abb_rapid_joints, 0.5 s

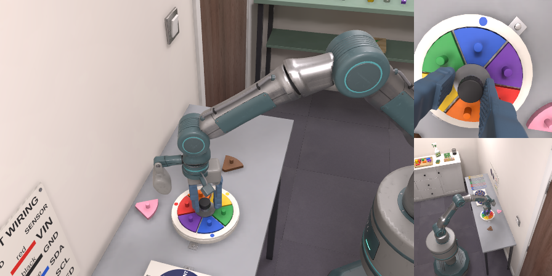R joints -11 40 83 0 57 84, 652 116 47, 1 0 -100, 96 29 1, 40. Torso joints 51. Camera 466 822 910, 16 -74 -65, -98 -18 -4
MoveAbsJ [-10.6,39.5,82.8,-0.2,56.8,84.1], vmax, fine, tool0;
g_MoveTo 39.6;
Set_torso [50.8];

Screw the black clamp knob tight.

MoveAbsJ [-11.9,38.0,85.7,0.3,55.8,14.8], vmax, fine, tool0;
